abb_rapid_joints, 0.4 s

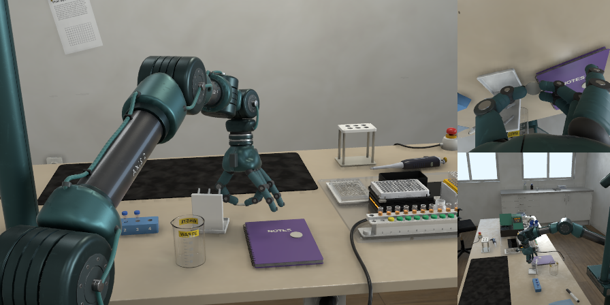R joints -68 64 51 19 77 74, 325 638 55, -2 -24 -97, 92 -39 8, 20, tips 0 -21 129, 35 89 139, 12 16 131, -12 16 131, -35 89 139. Camera 210 -661 619, 6 95 -31, 100 -8 -3
MoveAbsJ [-68.0,63.9,51.3,18.5,77.3,73.8], vmax, fine, tool0;
g_MoveTo 19.6;
Set_thumb [0.0,-21.4,128.9];
Set_index [34.5,88.8,139.4];
Set_middle [11.5,16.4,130.5];
Set_ring [-11.5,16.4,130.6];
Set_little [-34.5,88.8,139.4];

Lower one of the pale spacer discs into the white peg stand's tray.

MoveAbsJ [-70.3,66.0,48.1,20.4,80.4,75.5], vmax, fine, tool0;
g_MoveTo 4.9;
Set_thumb [0.0,-17.5,127.4];
Set_index [34.5,87.8,139.4];
Set_middle [11.5,13.7,129.4];
Set_ring [-11.5,13.6,129.5];
Set_little [-34.5,88.1,139.2];
